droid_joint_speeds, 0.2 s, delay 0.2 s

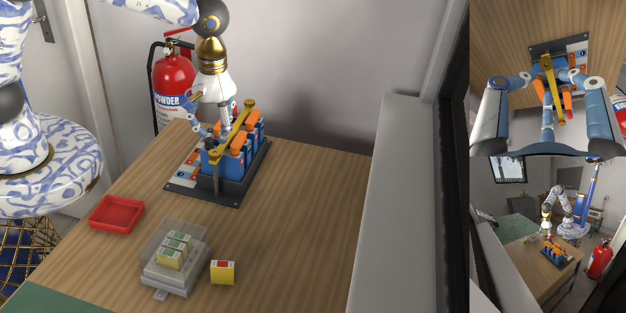R joints 13 29 38 90 -18 66 -108, 534 119 183, 2 1 -100, -71 70 -1, 41, tips 0 -29 147, 25 14 147, -25 14 147. Torso joints 481. Base. Camera 825 -585 692, -26 75 -61, 94 33 0

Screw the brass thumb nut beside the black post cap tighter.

[0.08, 0.02, 0.06, 0.06, -0.03, -0.05, -0.16, 0.71, 0.000, 0.000, 0.000, 0.000, 0.000, 0.000, 0.000, 0.000, 0.000, 0.000, 0.000, 0.000, 0.00]
